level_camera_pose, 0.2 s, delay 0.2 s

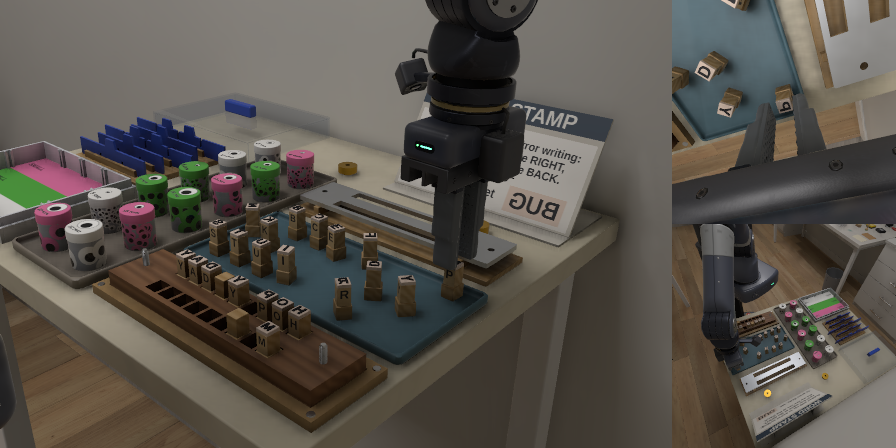R 108 280 563, -1 100 0, 70 1 71, 19. Base. Camera 333, 0 41 91, 100 -1 0
R527570391499600500570501571019 B500500500

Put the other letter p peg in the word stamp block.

R527575391
